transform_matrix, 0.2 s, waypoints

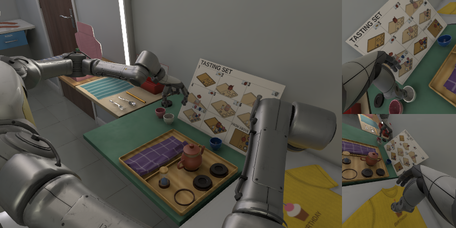R 626 -358 210, 1 2 -100, 59 81 2, 60, tips 12 13 134, 26 88 136, 7 89 135, -11 43 71. L 691 210 112, 1 0 -100, -98 20 -1, 65, tips 12 -10 134, 26 -91 135, 7 -92 135, -11 -43 71. Base. Camera 144 -686 698, 43 74 -52, 86 -52 -2
right matrix: -0.810 0.587 0.010 0.626 0.587 0.810 0.021 -0.358 0.004 0.023 -1.000 0.210; gripper: 0.060; thumb: 0.012 0.013 0.134; index: 0.026 0.088 0.136; middle: 0.007 0.089 0.135; ring: -0.011 0.043 0.071
left matrix: -0.200 -0.980 0.013 0.691 -0.980 0.200 -0.004 0.210 0.001 -0.014 -1.000 0.112; gripper: 0.065; thumb: 0.012 -0.010 0.134; index: 0.026 -0.091 0.135; middle: 0.007 -0.092 0.135; ring: -0.011 -0.043 0.071
base: 0.000 0.000 0.000

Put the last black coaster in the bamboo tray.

right matrix: -0.810 0.586 0.010 0.626 0.587 0.810 0.019 -0.358 0.003 0.022 -1.000 0.210; thumb: 0.013 0.013 0.134; index: 0.026 0.089 0.136; middle: 0.007 0.090 0.136; ring: -0.011 0.044 0.071
left matrix: -0.198 -0.980 0.016 0.709 -0.980 0.198 -0.002 0.263 -0.001 -0.016 -1.000 0.108; gripper: 0.066; ring: -0.011 -0.044 0.071
